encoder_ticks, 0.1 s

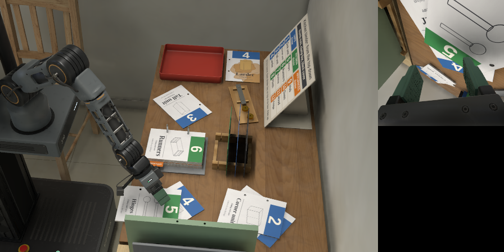R joints 25 45 106 8 -10 -67, 566 -240 75, 56 -29 -78, -39 73 -55, 68. Torso joints 520. Base. Camera 769 -1220 1464, -8 68 -73, 99 11 0
2331,2565,3252,2135,1930,1281,68,520,0,0,2048

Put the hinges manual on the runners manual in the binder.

2359,2544,3345,2011,1791,1243,57,520,0,0,2048
